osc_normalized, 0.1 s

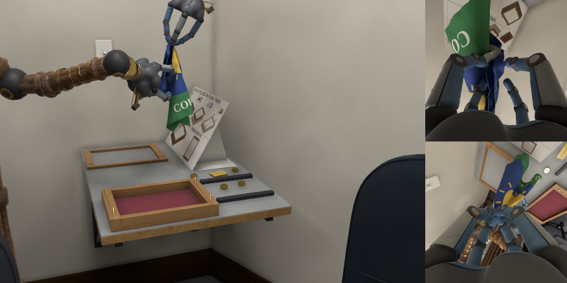R 592 -405 499, 2 47 -88, -95 -27 -17, 1, tips 0 -11 179, 10 -2 178, 0 10 180, -11 2 179. L 562 -370 335, 92 -14 -38, -16 74 -65, 59, tips 0 39 179, 40 0 179, 0 -39 179, -40 0 179. Base. Camera -886 -980 587, 92 26 -29, 28 -96 1

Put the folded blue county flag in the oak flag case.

[0.000, 0.000, 0.000, 0.000, 0.000, 0.000, 1.00, 0.000, 0.000, 0.000, 0.000, 0.000, 0.000, 0.000, 0.000, 0.000, 0.000, 0.000, 0.000, 0.000, 0.000, 0.000, 0.000, 0.000, 0.000, 0.39, 0.000, 0.000, 0.000, 0.000, 0.000, 0.000, 0.000, 0.000, 0.000, 0.000, 0.000, 0.000, 0.000, 0.000, 0.000]
